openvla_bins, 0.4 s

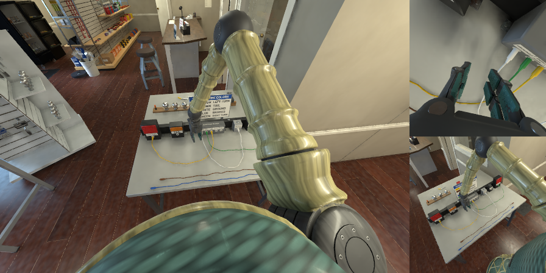R -60 7 1022, 0 67 75, 93 -28 25, 40. Base. Camera 842, 0 -68 -74

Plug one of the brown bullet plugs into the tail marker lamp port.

84 175 81 126 73 69 136 128 128 128
